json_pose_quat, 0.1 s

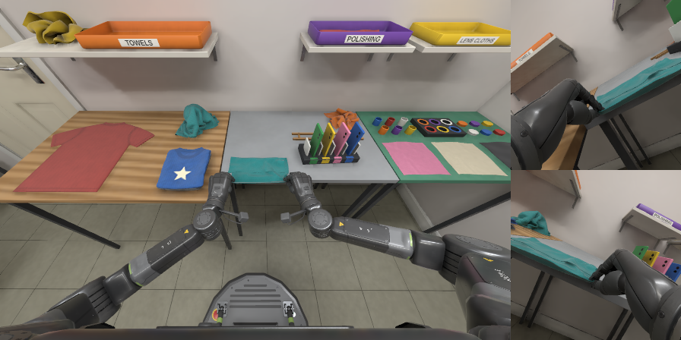R 501 -125 11, 67 28 -69, 71 0 70, 0, tips 10 42 125, 20 48 125, 6 44 64, -10 41 57, -22 41 52. L 502 96 11, 70 -14 -70, -71 0 -71, 0, tips 10 -47 123, 24 -44 123, 6 -44 64, -10 -42 57, -22 -41 52. Base. Head 0 47. Camera 103 -1 565, 63 0 -78, 0 -100 0
{"right": {"position": [0.501, -0.125, 0.011], "rotation": [0.173, 0.609, 0.687, 0.357], "gripper": 0.000, "thumb": [0.010, 0.042, 0.125], "index": [0.020, 0.048, 0.125], "middle": [0.006, 0.044, 0.064], "ring": [-0.010, 0.041, 0.057], "little": [-0.022, 0.041, 0.052]}, "left": {"position": [0.502, 0.096, 0.011], "rotation": [0.224, -0.633, 0.671, -0.315], "gripper": 0.000, "thumb": [0.010, -0.047, 0.123], "index": [0.024, -0.044, 0.123], "middle": [0.006, -0.044, 0.064], "ring": [-0.010, -0.042, 0.057], "little": [-0.022, -0.041, 0.052]}, "base": [0.000, 0.000, 0.000], "head": [-0.001, 0.822]}

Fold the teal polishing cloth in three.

{"right": {"position": [0.502, -0.125, 0.031], "rotation": [0.163, 0.621, 0.688, 0.338], "thumb": [0.015, 0.052, 0.122], "index": [0.019, 0.040, 0.122], "middle": [0.006, 0.044, 0.065], "ring": [-0.010, 0.042, 0.058], "little": [-0.022, 0.041, 0.053]}, "left": {"position": [0.503, 0.096, 0.030], "rotation": [0.205, -0.641, 0.677, -0.298], "thumb": [0.016, -0.057, 0.120], "index": [0.020, -0.036, 0.119], "middle": [0.006, -0.045, 0.063], "ring": [-0.010, -0.042, 0.056], "little": [-0.021, -0.042, 0.051]}}
